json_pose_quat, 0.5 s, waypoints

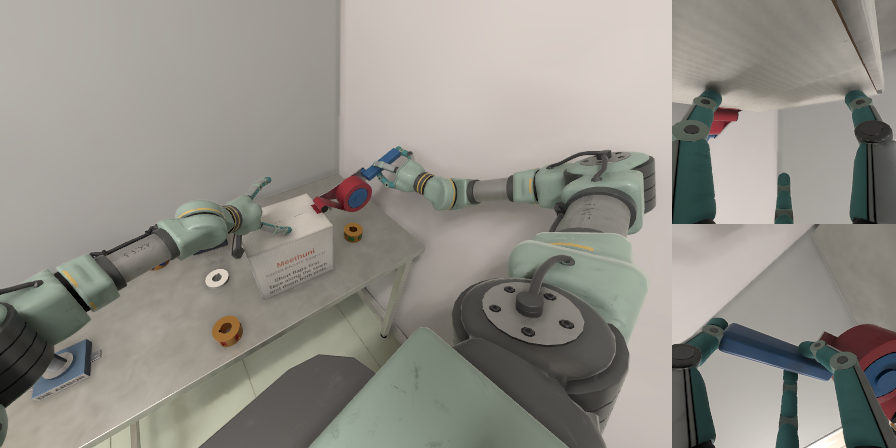R 517 -633 1071, 99 -10 -12, 5 93 -38, 65, tips 0 -76 146, 19 17 149, -12 17 147. L 612 -264 1032, 47 -70 -54, 57 70 -42, 142, tips 0 82 147, 72 -41 146, -71 -41 147. Base. Head -41 43. Camera 85 -59 1483, 55 -48 -69, -66 -75 0
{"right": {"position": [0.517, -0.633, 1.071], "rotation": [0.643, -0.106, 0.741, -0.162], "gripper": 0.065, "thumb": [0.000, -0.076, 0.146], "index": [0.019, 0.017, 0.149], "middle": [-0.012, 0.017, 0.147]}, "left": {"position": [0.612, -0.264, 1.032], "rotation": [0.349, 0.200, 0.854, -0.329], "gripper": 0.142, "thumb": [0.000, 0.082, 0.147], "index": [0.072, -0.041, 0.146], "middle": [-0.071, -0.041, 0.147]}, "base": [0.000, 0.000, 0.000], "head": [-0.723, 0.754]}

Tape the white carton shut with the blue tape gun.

{"right": {"position": [0.528, -0.575, 1.141], "rotation": [0.589, -0.247, 0.712, -0.291], "gripper": 0.050, "thumb": [0.001, -0.059, 0.150], "index": [-0.018, 0.004, 0.126], "middle": [0.014, -0.003, 0.128]}, "left": {"position": [0.612, -0.262, 1.023], "rotation": [0.341, 0.197, 0.856, -0.333], "thumb": [0.000, 0.089, 0.143], "index": [0.078, -0.041, 0.144]}, "base": [0.000, 0.000, -0.001]}
